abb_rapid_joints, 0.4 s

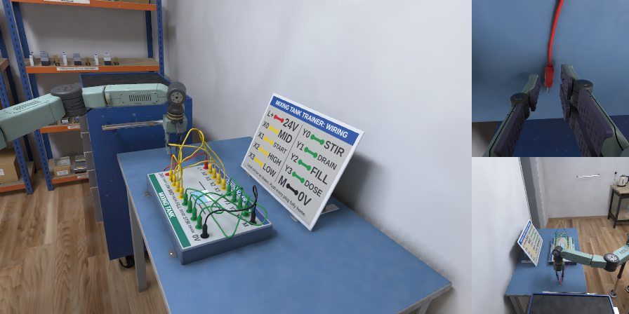R joints -27 96 89 66 95 99 74, 869 -26 48, 4 20 -98, -92 38 4, 25. Torso joints 581. Base. Camera 195 -956 560, 68 59 -43, 68 -73 6
MoveAbsJ [-26.7,96.5,88.6,66.4,95.3,99.3,73.8], vmax, fine, tool0;
g_MoveTo 25.0;
Set_torso [581.0];
Set_base [0.0,0.0,0.0];

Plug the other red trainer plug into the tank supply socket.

MoveAbsJ [-27.8,93.4,88.4,66.9,96.0,96.9,77.0], vmax, fine, tool0;
Set_base [0.0,0.1,0.0];
